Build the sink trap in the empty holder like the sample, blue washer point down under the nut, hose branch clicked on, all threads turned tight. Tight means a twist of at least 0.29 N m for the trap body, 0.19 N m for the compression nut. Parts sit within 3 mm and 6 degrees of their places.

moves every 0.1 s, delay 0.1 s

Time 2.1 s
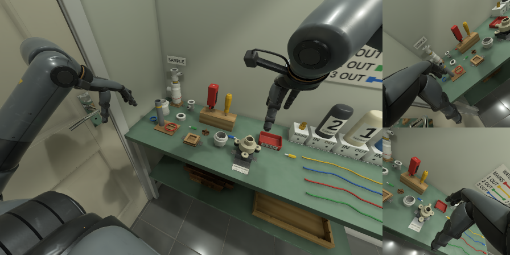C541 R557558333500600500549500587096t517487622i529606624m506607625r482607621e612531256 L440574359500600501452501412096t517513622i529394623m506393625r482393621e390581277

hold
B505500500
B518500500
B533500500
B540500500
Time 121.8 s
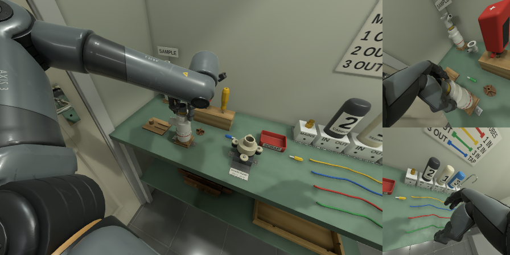C541 R614563294500600500585500552074t517501623i528592625m506592624r487540567e622526197 L495583367500600501570501429053t517489624i527419625m506420625r487460566e429514321

L500500500499502500500i500505500m500501500
L500500499500507500500t500501500i500501500
L500500499500513500500t501480497i499510498m500510497r500500499
L500501499500523500500t503459489i498520496m500521494r500500497
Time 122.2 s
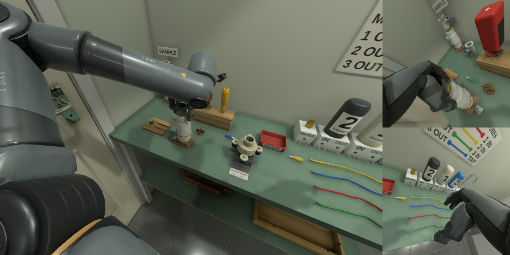C541 R614563294500600500585500552074t517501623i528592625m506592624r487540567e622526197 L495583367500600500562500422050t517488624i526422625m506421624r487460566e426515320

L500501500500534500500t505445478i498528492m500527490e470512485
L500501499499546499500r500500497
L501502499499554499500t506446477i498530491m500529489r500500497
L500502499499557500500
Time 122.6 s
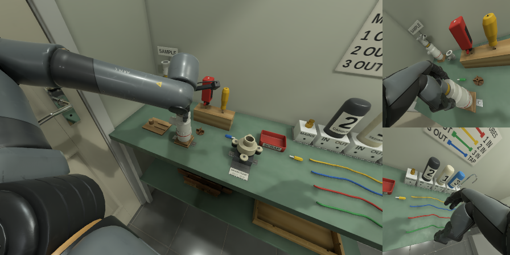C541 R614563294500600500585500552074t517501623i528592625m506592624r487540567e622526197 L496583367500600500504500400046t515485624i526423624m506422624r487460562e411523311

L500502498499557500500t508447477r500500497
L500502499499553499500
L500502499499548499500r500500497
L500502499499546499500
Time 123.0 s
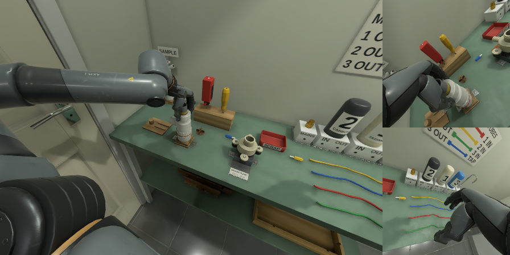C541 R615563294500600500585500552074t517501623i528592625m506592624r487540567e622526197 L496583367499600501433500426046t515485624i526423624m506422624r487460559e402530303

L500502500498545500500
L500502500498544500500r500499499
L499502500498545500500
L500502499499547500500
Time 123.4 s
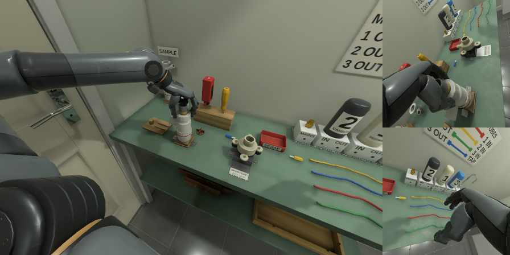C541 R614563294500600500585500552074t517501623i528592625m506592624r487540567e622526197 L495583367500600501402500483046t515485624i526423624m506422624r487459558e405527307

L500502499499550500500t509446476r500499499
L500502499498555501500
L501502499498558501500
L501502499498559501500e547496533
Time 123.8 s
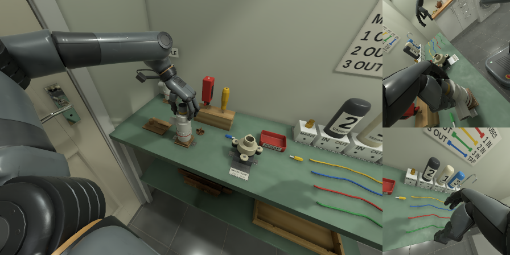C541 R614563294500600500585500552074t517501623i528592625m506592624r487540567e622526197 L495583367500600501418499558046t516485624i526423624m506422624r487458557e419523319

L500501499498556501500
L500501499498545501500
L501501499499532501500e526500513
L500501499499526501500
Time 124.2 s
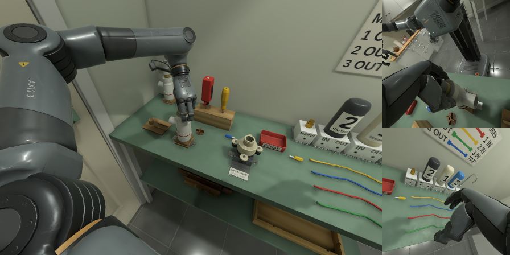C541 R614563294500600500585500552074t517501623i528592625m506592624r487540567e622526197 L495583366500600501471499596046t516485624i526423624m506422624r487458557e434522328

L500501499499524501500
L500501499499524501500
L500501499499524501500e515499505
L500501499499524501500
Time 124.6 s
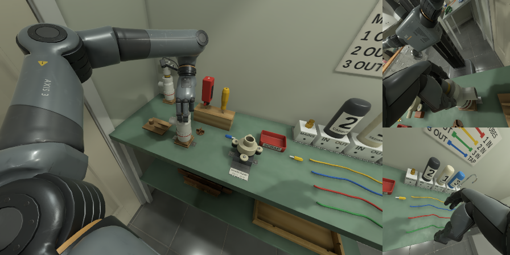C541 R614563294500600500585500552074t517501623i528592625m506592624r487540567e622526197 L495583367500600501506499600046t519486624i526423624m506423624r487458557e440523330

L500501499499522501500e513497502
L500501499499517501500
L500501499499511501500
L500500500500496500500
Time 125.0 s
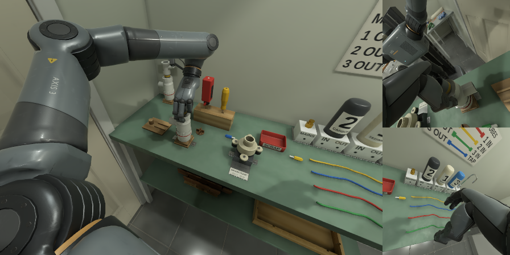C541 R614563294500600500585500552074t517501623i528592625m506592624r487540567e622526197 L495583367500600501529499596046t522486624i526423624m506423624r487458557e443522331

hold
Lt502446476m500527490r500499500
hold
hold
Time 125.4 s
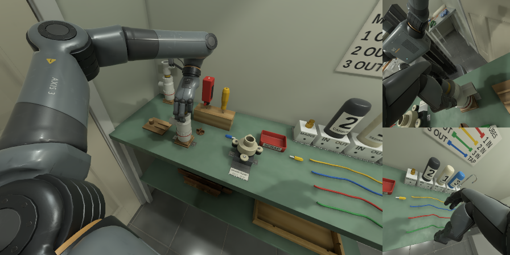C541 R614563294500600500585500552074t517501623i528592625m506592624r487540567e622526197 L495583367501600501523499597046t518486624i526423624m506423624r486457557e442522331

L500500500500503500500
L499500500500505500500
L499500500500507500500
L500500500500507500500
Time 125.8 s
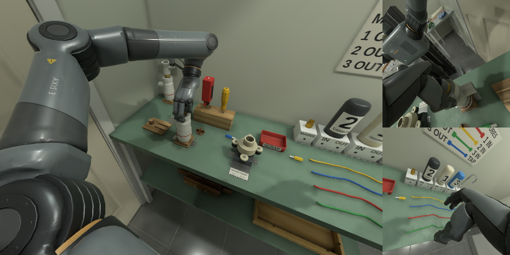C541 R614563294500600500585500552074t517501623i528592625m506592624r487540567e622526197 L495583367501600501528499596046t518486624i526423624m506423624r486457557e443522331

hold
hold
L500500500500504500500
L500500500500506500500
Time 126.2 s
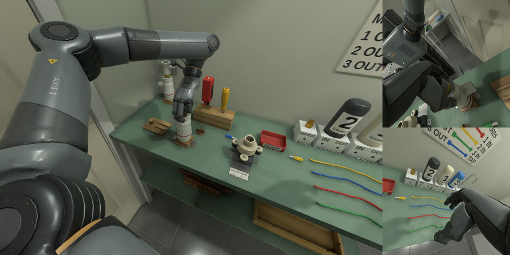C541 R614563294500600500585500552074t517501623i528592625m506592624r487540567e622526197 L495583367501600501532499595046t519486624i526423624m506423624r486457557e443522331

L500500500500507501500
L500500500500507501500
L499500500500507500500t501446477
L500500500500499500500
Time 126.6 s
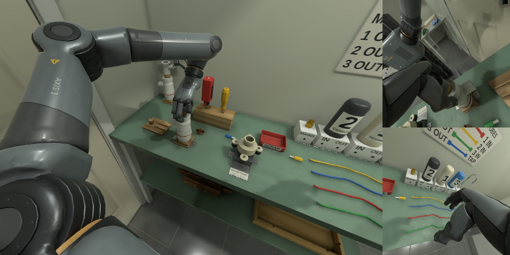C541 R614563294500600500585500552074t517501623i528592625m506592624r487540567e622526197 L495583367501600501539499592046t522486624i526423624m506424624r486457557e444523332

hold
Lt499446477
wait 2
Lt500455484i498525494m500522492
Lt498481497i499510499m500509498
Lt500501500i500499500m500500501
Lt500501500i500499500m500499500
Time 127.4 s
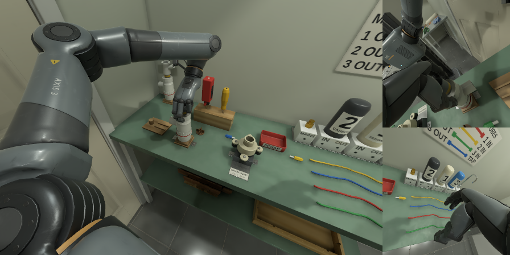C541 R614563294500600500585500552074t517501623i528592625m506592624r487540567e622526197 L495583367500600501535499594048t521487624i526422625m506423624r486457557e444523332

Lt500501500i500498500m500498500
Lt499501500i500498500m500498500
Lt499504499i500495500m500495500r500500501
Lt497509499i501490500m500489500r500501505
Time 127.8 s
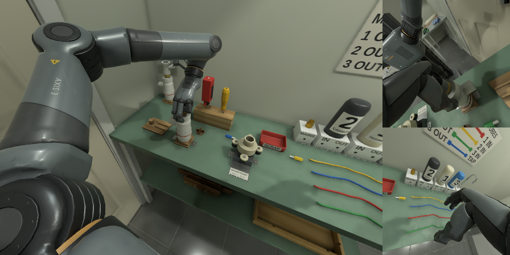C541 R614563294500600500585500552074t517501623i528592625m506592624r487540567e622526197 L495583367500600501536499593053t521489624i527419625m506420625r486457557e444523332

Lt497506500m500491500
Lt497502500i500496500m500496500r500501505
Li500501500m500502500r500501505
Lt499498500i500503500
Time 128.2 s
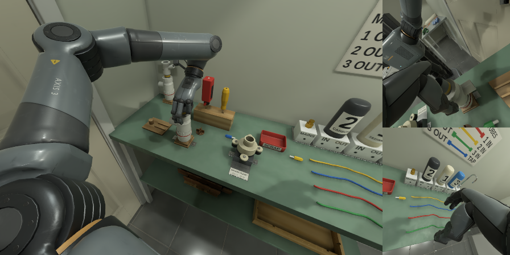C541 R614563294500600500585500552074t517501623i528592625m506592624r487540567e622526197 L495583367500600501537499593068t518495623i527411625m506411625r487458562e444523332

Lt499498500r500501503
Lr500501502
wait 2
L499499500
L500491500
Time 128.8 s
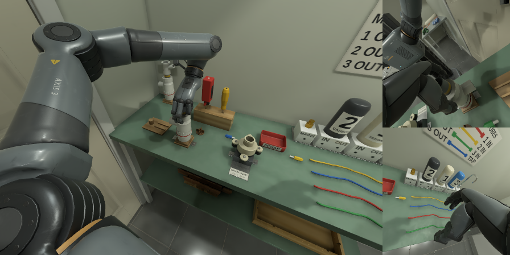C541 R614563294500600500585500552074t517501623i528592625m506592624r487540567e622526197 L495583367500600501537499593063t517493623i527413625m506414625r487460567e444523332

L500482500
L500471500e503487495
L500465501500499500500e510474489
L500466505500494499500e514471488
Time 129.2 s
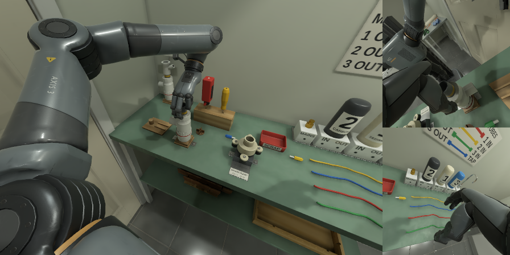C541 R615563294500600500585500552074t517501623i528592625m506592624r487540567e622526197 L495574367501600501537499593063t517493623i527413625m506414625r487460567e446517329

L500472511499488498500e516477490
L499485519499483497500e514491498
L499496526500480497500e512504505
L499506534500474496500e512514510
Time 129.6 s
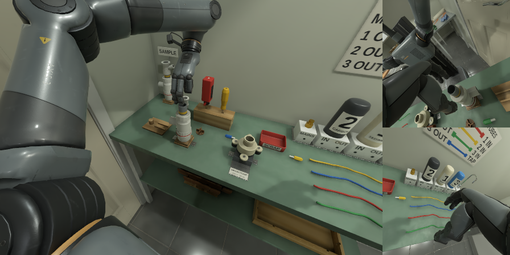C541 R614563294500600500585500552074t517501623i528592625m506592624r487540567e622526197 L495565373504600500518499598063t517493623i527413625m506414625r487460567e451512328

L500510540500469495500e511523514
L500512543501466495500e508530516
L500513545502465495500e507533515
L500513546503464495500e508531513
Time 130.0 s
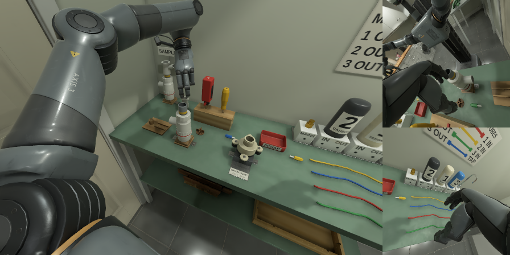C541 R614563294500600500585500552074t517501623i528592625m506592624r487540567e622526197 L495568390510599503472499596063t517493623i527413625m506414625r487460567e456524334

L500513545503464495500e512527509
L500513545504464495500e513524507
L502512545505464496500e521521505
L502514545505464497500e518519502
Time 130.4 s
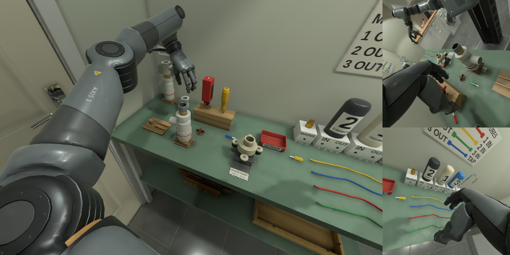C541 R614563294500600500585500552074t517501623i528592625m506592624r487540567e622526197 L495574409512598513427500569063t517493623i527413625m506414625r487460567e463534337

L501518545506464497500e499516504
L500524543506466498500e471515502
Re501500500 L500528537507468499500e461512502
L501531528507473499500e462509499
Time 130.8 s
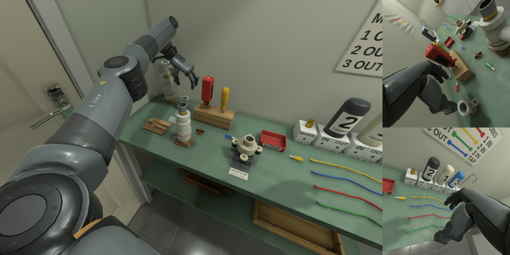C541 R614564294500600500585500552074t517501623i528592625m506592624r487540567e622527197 L495583428505597524403500524063t516493623i527413625m506414625r487460567e457541339

L501535518506478499500e466508497
L503528510505485499500
L502522503504491499500
L501512501502496499500
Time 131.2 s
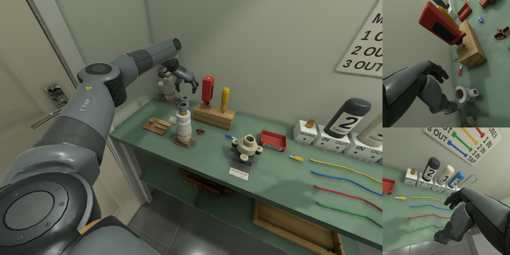C541 R614563294500600500585500552074t517501623i528592625m506592624r487540567e622526197 L495595435498595531400500495063t516493623i527413625m506414625r487460567e446543338

L500505500501499500500
hold
hold
hold
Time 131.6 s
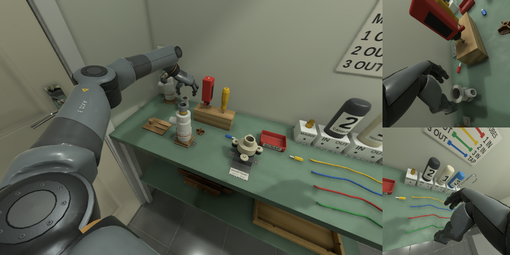C541 R614563294500600500585500552074t517501623i528592625m506592624r487540567e622526197 L495597435498595532400500492063t516493623i527413625m506414625r487460567e445544337

hold
L500499500
L500498500
hold
hold
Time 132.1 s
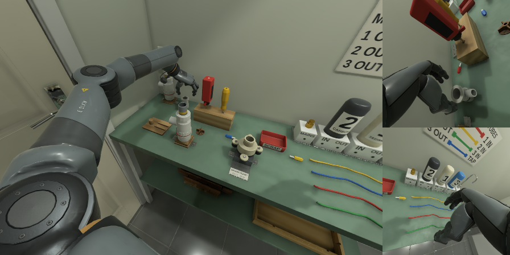C541 R614563294500600500585500552074t517501623i528592625m506592624r487540567e622526197 L495597435498595532400500493063t516493623i527413625m506414625r487460567e446543337

hold
L497507501500499500500t500498500
L495514501500498500500t501486500i500506500m500506499r500500499
L495520501500498500500t500497500i500502500m500502500r500500501
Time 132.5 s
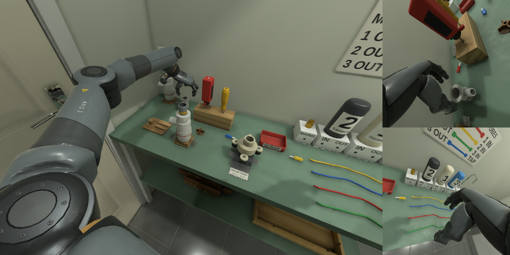C541 R614563294500600500585500552074t517501623i528592625m506592624r487540567e622526197 L494600435497595532400500491059t517490623i527415625m506415625r487460567e445545338

L496522501t501487499i500506500m500507499r500500499
L498521500t500505500i500499500m500499500r500500501
L500517500
L501514500i500498500
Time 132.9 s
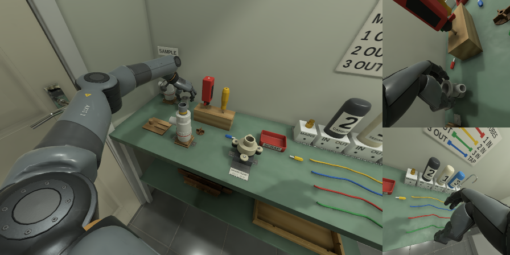C541 R614563294500600500585500552074t517501623i528592625m506592624r487540567e622526197 L493608436497595532400500490053t517487623i527417625m506418624r487460567e445549338

L500511499t500503500
hold
L500501500
hold
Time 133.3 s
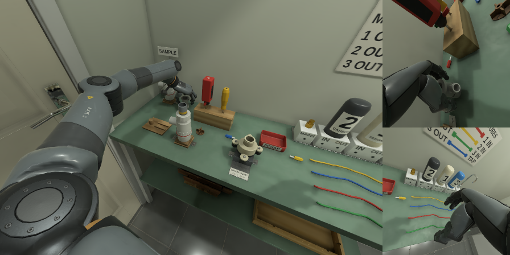C541 R614563294500600500585500552074t517501623i528592625m506592624r487540567e622526197 L493611436497595532400500490057t517490623i527416625m506416624r487460567e445550338

hold
Lt500497500i500503500m500503500
Lt500494500i500505500m500505500
hold
Lt500495500i500505500m500505500
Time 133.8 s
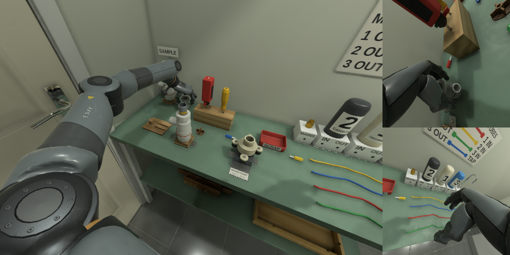C541 R614563294500600500585500552074t517501623i528592625m506592624r487540567e622526197 L493611436497595532400500490050t517486623i527420625m506420624r487460567e445550338

Lt500496500i500505500m500505500
Li500505500m500505500
Lt500497500i499505500m500505500
Lt500496500i499505500m500505500
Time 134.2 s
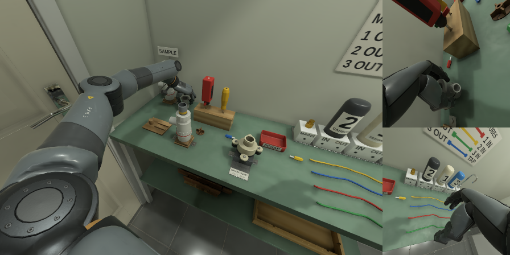C541 R614563294500600500585500552074t517501623i528592625m506592624r487540567e622526197 L493611436497595532400500490040t517482624i526425625m506426624r487460567e445550338

Li499505500m500505500
Lt500496500i499506500m500505500
Lt500496500i499506500m500505500
Lt500501500i500501500m500505500
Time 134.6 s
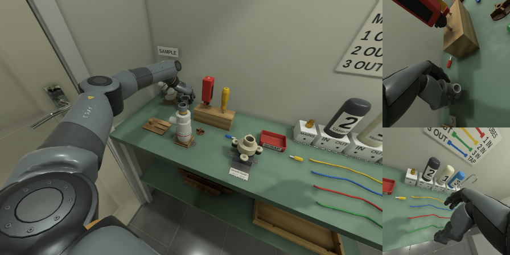C541 R614563294500600500585500552074t517501623i528592625m506592624r487540567e622526197 L493611436497595532400500490031t517479624i526431625m506432624r487460567e445550338

Lm500505500
Lt500491498i499506498m500503499r500500499
Lt502473493i499514496m500509496r500500497
Lt502470491i499515496m500510495
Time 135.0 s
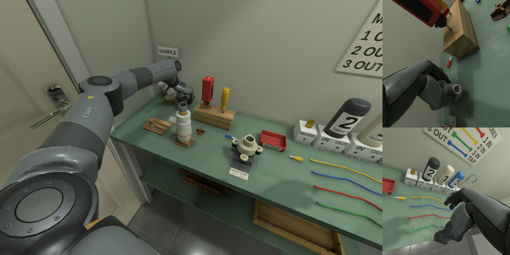C541 R614563294500600500585500552074t517501623i528592625m506592624r487540567e622526197 L493611436497595532400500490028t517479623i525433625m506435625r487460567e445550338

L500498500t503469490i499516495m500512494r500500497
L500491500500499500500t504469490i499517495m500513494r500500497
L500481500500497500500m500514494r500500497
L500470500500495500500r500500497e493481496
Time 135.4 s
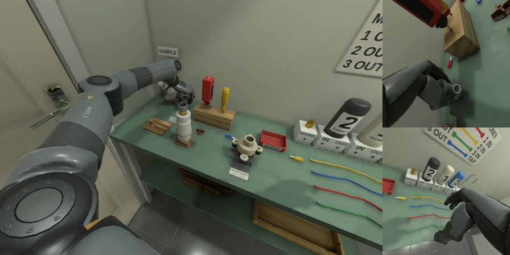C541 R614563294500600500585500552074t517501623i528592625m506592624r487540567e622526197 L493609436496595532401500489026t516476623i525433625m506434624r487460563e444548337

L500461500500492500500r500500497e492476495
L501451500500489500500e492473494
L501446499500488500500r500499497e492473493
L501447495500487500500e490472491
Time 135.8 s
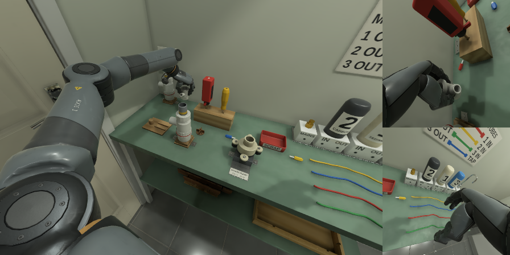C541 R614563294500600500585500552074t517501623i528592625m506592624r487540567e622526197 L494591436492595532403500476026t516477623i525433625m506434624r487460559e441537335

L500454489500486501500
L501462481500484501500t506467489i498518494m500515494r500499499
L501469473500481500500t506463486i498521493m500517493
L502477463500477500500t507459483i498523492m500518492r500499499
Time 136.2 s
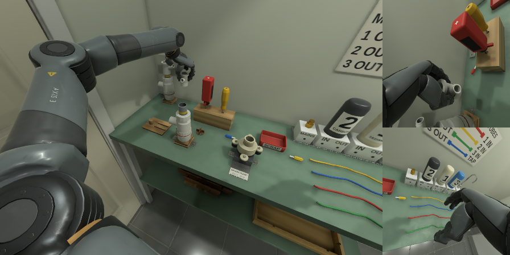C541 R614563294500600500585500552074t517501623i528592625m506592624r487540567e622526197 L494572429485594529411499455026t516476623i525433625m506434624r487458557e432526329

L502482455500473500500t506458481i498524491m500519491r500499499
L503488447500470499500
L504492443500468499500
L503494443500467500500
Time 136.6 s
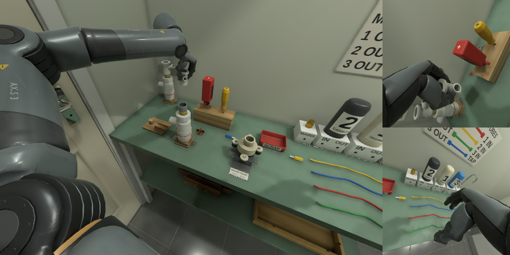C541 R614563294500600500585500552074t517501623i528592625m506592624r487540567e622526197 L494566409475595521435500424025t516476623i525433625m506434624r486457556e422522321

L503494443500467501500e498490493
L503494444500468501500e504488496
L502494446499469501500e509488500
L501495453499473501500
